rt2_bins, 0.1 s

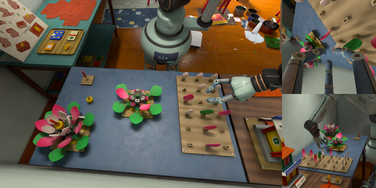R 386 176 148, -7 -64 -77, 90 29 -32, 32, tips 0 -24 147, 20 12 147, -21 12 147. Base. Camera 687 -99 652, -50 -5 -86, -7 100 -1

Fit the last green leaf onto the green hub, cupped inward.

0 133 134 125 133 119 118 198 128 128 128 128 128 128 128 128 128 128 128 128
